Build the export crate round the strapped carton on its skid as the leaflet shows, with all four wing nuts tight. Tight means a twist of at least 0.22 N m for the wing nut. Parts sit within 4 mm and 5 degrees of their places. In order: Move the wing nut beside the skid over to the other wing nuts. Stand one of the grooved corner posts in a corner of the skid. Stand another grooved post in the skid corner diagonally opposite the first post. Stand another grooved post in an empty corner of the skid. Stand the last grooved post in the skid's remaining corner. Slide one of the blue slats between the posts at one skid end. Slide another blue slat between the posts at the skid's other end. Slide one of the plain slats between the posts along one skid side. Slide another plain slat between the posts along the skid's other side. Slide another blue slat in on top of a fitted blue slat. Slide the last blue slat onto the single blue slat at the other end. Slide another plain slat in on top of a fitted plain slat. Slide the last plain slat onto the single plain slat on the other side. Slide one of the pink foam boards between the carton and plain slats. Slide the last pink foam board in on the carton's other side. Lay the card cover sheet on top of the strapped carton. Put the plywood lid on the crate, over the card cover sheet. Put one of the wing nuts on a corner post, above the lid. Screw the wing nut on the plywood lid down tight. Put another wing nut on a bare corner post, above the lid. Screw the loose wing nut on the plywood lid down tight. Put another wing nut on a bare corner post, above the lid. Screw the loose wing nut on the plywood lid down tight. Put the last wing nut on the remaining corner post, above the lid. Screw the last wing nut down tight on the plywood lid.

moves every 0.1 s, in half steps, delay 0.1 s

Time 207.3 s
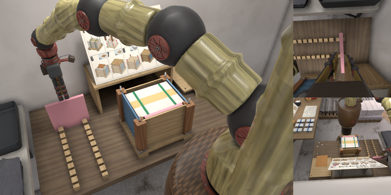C542 R400675452500600501457499590029e473558391

R503504497
R503510497
R503522497
R503526499500498500482
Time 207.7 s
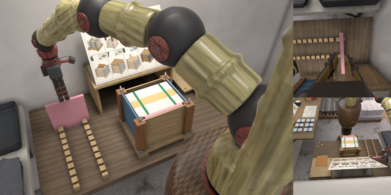C542 R400677451500600501457499590029e473559391

R504526499
R504518499
hold
hold
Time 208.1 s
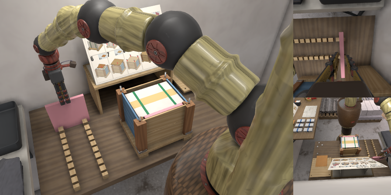C542 R400683452500600500456500590021e472563391

hold
R503496499
hold
hold
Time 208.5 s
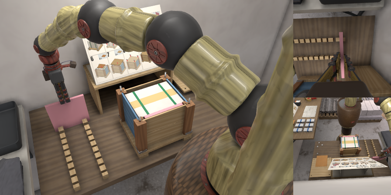C542 R400683451500600500456499590012e472563391

hold
R505488498
R505474498
R504450499
R503430499
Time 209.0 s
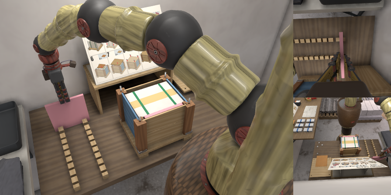C542 R400680451500600501456499590012e472560391

R503406499
R503386499
R504366501
R508360501500500500500
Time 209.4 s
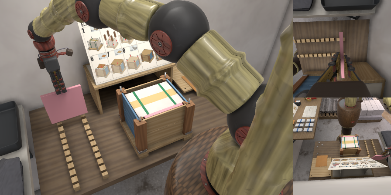C542 R399661451499600501456499590012e475546388

R520364503
R535376504
R557394505
R578410508
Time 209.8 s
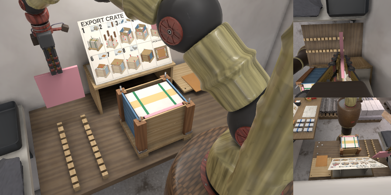C542 R403636452499600501456498590012e482529385

R604430513
R622442515
R636454516
R641458515
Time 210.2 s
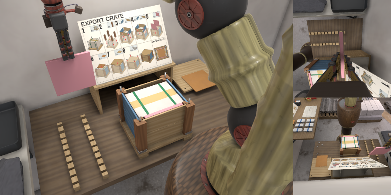C542 R424623455499600501456498590012e496513383

R643460516
R642460518
R642460518
R643462516
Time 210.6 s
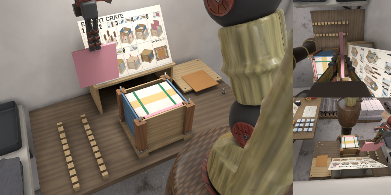C542 R452615458498600501456498590012e512501380

R641464515
R635470515
R620490514
R602512512
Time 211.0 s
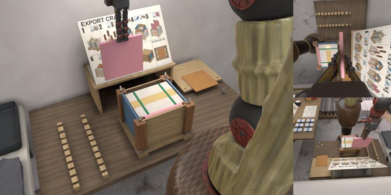C542 R478609462498600501456498590012e526494377

R578536508
R554550504499500497500
R530560500
R515560499
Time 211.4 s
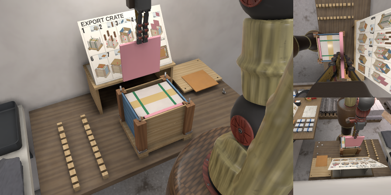C542 R492615464499600500456499590012e529495379

R505546498
R501528496
hold
hold
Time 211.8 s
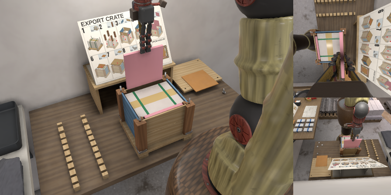C542 R494626464500600500456500590012e529498383

hold
hold
R501498498
hold
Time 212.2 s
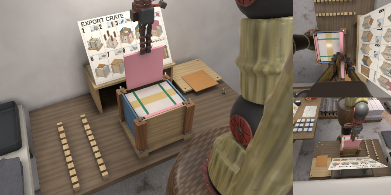C542 R494626464500600500456500590012e529498383

R499498496
R498498495
hold
hold
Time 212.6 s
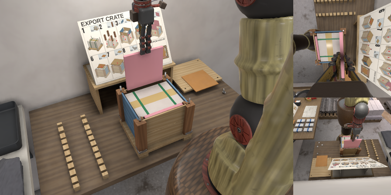C542 R493626464500600500456500590012e528498383

hold
hold
R501498496501502498500
R501502496
R501506496
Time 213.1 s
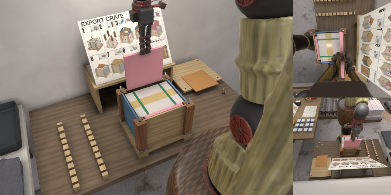C542 R493627464500600500457500590012e528499383

R501508498
R501508498
R501508498
R501508496
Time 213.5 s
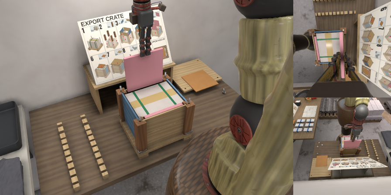C542 R493629464500600500457500590012e528500384

R501508496
R501508496
hold
hold
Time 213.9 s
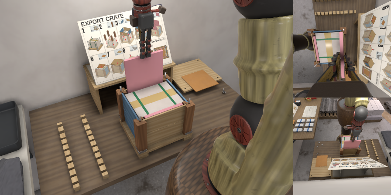C542 R494631464500600500457500590012e527501385

hold
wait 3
R499494496
hold
hold
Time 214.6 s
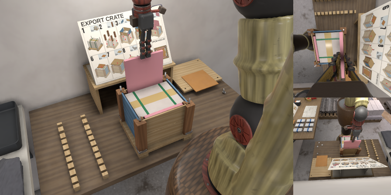C542 R493631464500600500457500590012e527500384

hold
R501508498
R501522498
R501546496
R501564496
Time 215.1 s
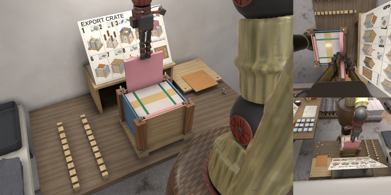C542 R493634464500600500457500590012e527503386

R501586496
R501596498
R501600496
R501596496
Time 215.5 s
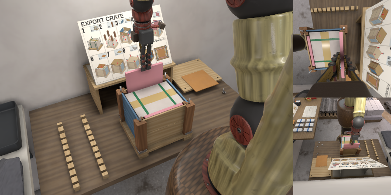C542 R494652463501600500457501590012e524512394

R501580498
R501564496
R501538498
R501518498
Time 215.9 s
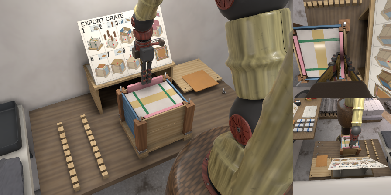C542 R494667464501600500457501590012e522520398

R501504496
hold
hold
hold
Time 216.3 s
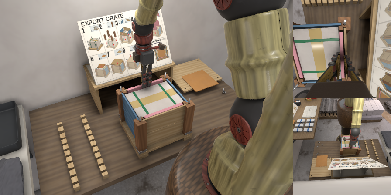C542 R494670464500600500457500590012e521521399

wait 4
R501496498500500500508
hold
hold
hold
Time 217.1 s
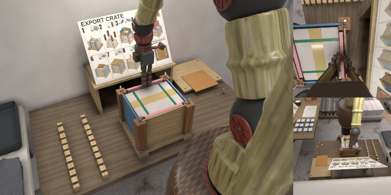C542 R494670464500600500457500590014e521522400

hold
hold
hold
hold
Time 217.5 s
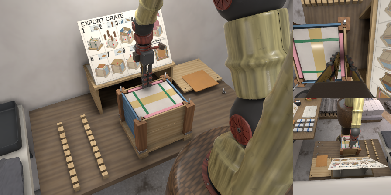C542 R494670464500600500457500590020e521522400

R499482496
R499466496500500500504
R499444497
R501434496500500500505e507474479
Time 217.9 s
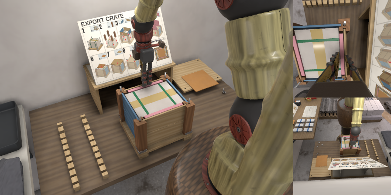C542 R494666464500600500457500590020e522520398

R501436498e505476479
R501452496e504486489
R498472499e498494499
R498488499e496504505
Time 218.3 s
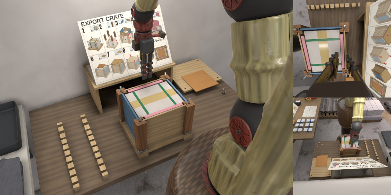C542 R494655463500600501457499590025e524513394

Re495508507
hold
hold
B498498500
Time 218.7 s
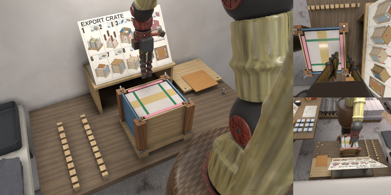C542 R494655464500600500457500590025e524513393

B493492500
B485484500
B477476500
B470469500
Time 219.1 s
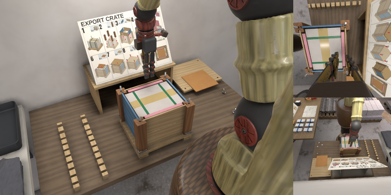C542 R500655463501600500457500590025e532512393

B465464500
B462461500
B462460500
B464462500
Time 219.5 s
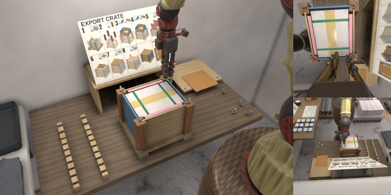C542 R520655462500600500457500590025e547512392

B468466500
B474473500
B481480500
B489489499
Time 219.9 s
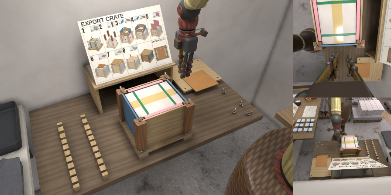C542 R538655462500600500457500590025e568513392

hold
hold
hold
hold
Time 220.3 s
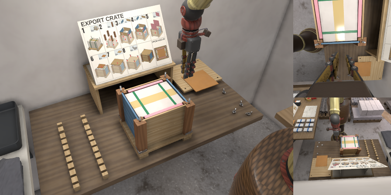C542 R539655462501600500457500590025e569513392

hold
hold
hold
hold
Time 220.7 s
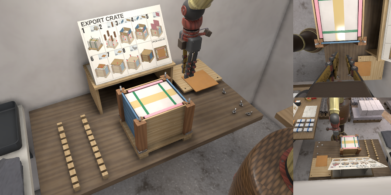C542 R540655462500600500457500590025e570513392

hold
R501498498
R507502505504500501500
R513514517506502500500
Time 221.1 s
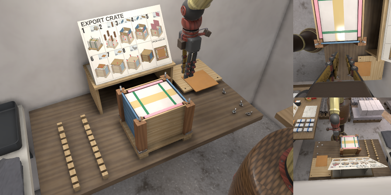C542 R540656463500600501457499590025e570513392

R520526533510502501500
R528538548516502501500
R538546562522502503500
R546556569527502503500
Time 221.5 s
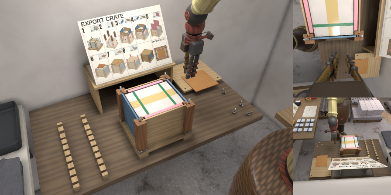C542 R545663472499599510459490591025e572518397

R552562577528502504500
R557566581532502505500
R562568583536500506500
R566570578537500509500
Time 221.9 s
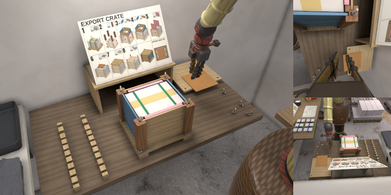C542 R556677489496595530460471587025e577529404

R567568576541500510500
R567564568540498512500
R565560556542496513500
R564554548542496514500
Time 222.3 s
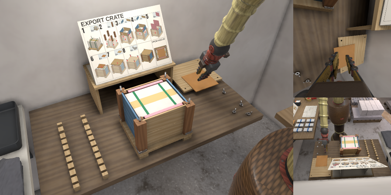C542 R568691503488584553462447576025e586544411

R560548534541496516500
R553540518540494518500
R546534503538494519500
R539528490536494519500
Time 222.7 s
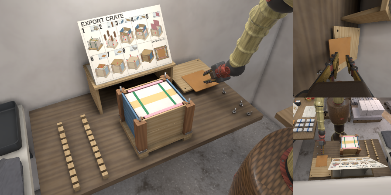C542 R579701508477566571468425558025e597560414

R535518485533494520500
R530514474531494519500
R525506471529496519500
R521504465526496517500
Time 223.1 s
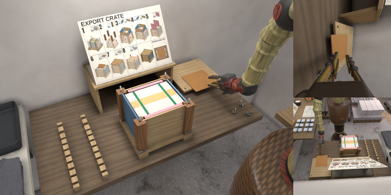C542 R584704505467548581476413542025e605570414

R517498468522496516500
R514498467518496515500
R509496474515498512500
R506496477510498508500e512532485
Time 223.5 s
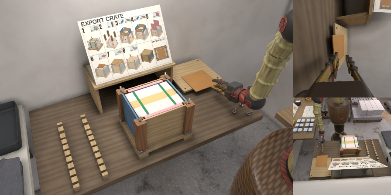C542 R588705499461532586486405529025e613581412

R505496487506498506500
R503496492
R499494496502500501500
hold
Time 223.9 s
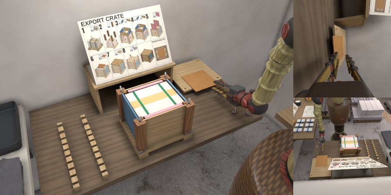C542 R589704497459529587488404526025e614584410

R499496497
hold
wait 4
R498500499
R497504501
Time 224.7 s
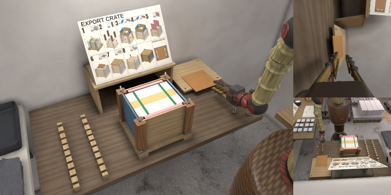C542 R588704497459529587488404526025e614584410

R497510503
R496514505
R494516506499498502500
R494516506
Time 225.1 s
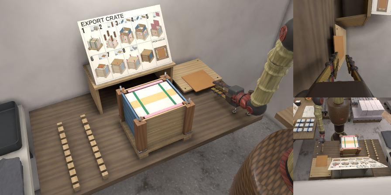C542 R588708498459529587488404526025e613587411

R495516507
R494518504
R495514507502500501500
R495514507
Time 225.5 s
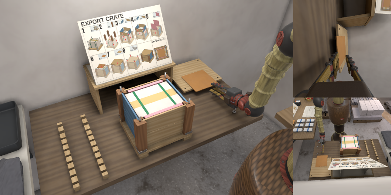C542 R587711500458528586488404526025e613591411

R495516507
R494516506
R495514502
R497506503499500502500
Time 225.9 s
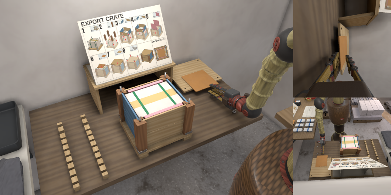C542 R585715502458528586489404525025e612596412

R499500502
hold
hold
hold
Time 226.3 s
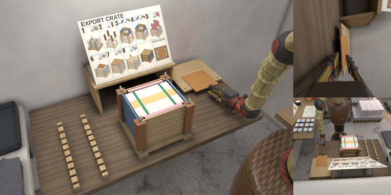C542 R585717503458528586489404526025e612598412

R499496497501500498500
hold
R499496496
hold
hold
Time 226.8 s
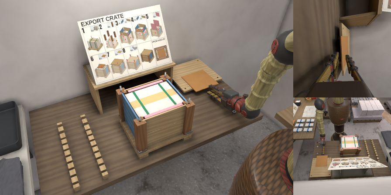C542 R585717503458528586489404525025e611598412

hold
R497496501
R495498507
R490502516
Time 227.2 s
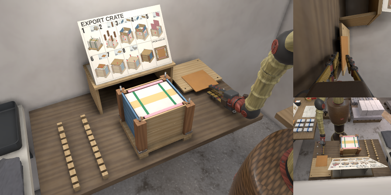C542 R585717503458528586489404525025e611598412

R488504521500498500500
R485504524
R487502525500500500475
R490502518
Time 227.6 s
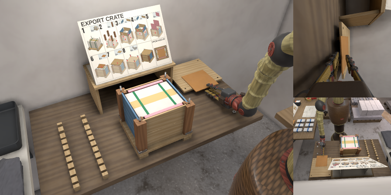C542 R582718508457528586489404525025e610600413

R494500511
hold
hold
hold
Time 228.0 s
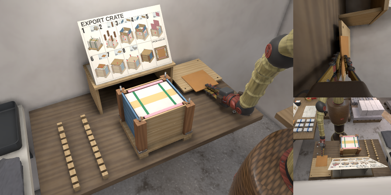C542 R581719510457528586489404525008e609602413

hold
hold
hold
R499490497502500501500
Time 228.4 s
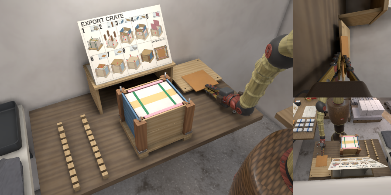C542 R581719510457527586489404525006e608602413

R498482499504500501500
R497464501508500503500
R497446503509500505500
R496418505511500506500
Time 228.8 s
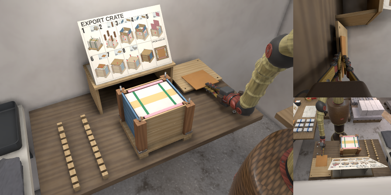C542 R581715511457523587491403521004e608602413

R498396506511500506500
R498372506511498504500
R497360501509498503500
R494352498
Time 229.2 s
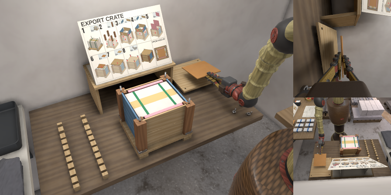C542 R581691512457516589494401514004e608582412

R489358490502500501500
R476370477498500499500
R463386462496498499500
R446406441492498497500
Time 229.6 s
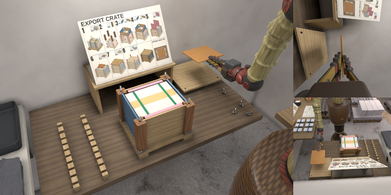C542 R577666507457517589493402516004e605557407

R431422425491498495500
R416438407487500494500
R408448398486500493500
R404454393484498492500
